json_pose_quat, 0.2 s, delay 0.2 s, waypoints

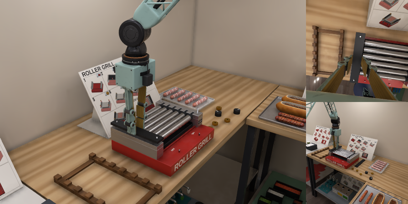R 819 295 144, 0 0 -100, 1 -100 0, 37. Base. Camera 195 1043 688, 54 -73 -42, -80 -60 1
{"arm": {"position": [0.819, 0.295, 0.144], "rotation": [0.001, -1.000, -0.003, -0.001], "gripper": 0.037}, "base": [0.000, 0.000, 0.000]}

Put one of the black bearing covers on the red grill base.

{"arm": {"position": [0.819, 0.295, 0.134], "rotation": [0.000, -1.000, -0.008, 0.000], "gripper": 0.027}}
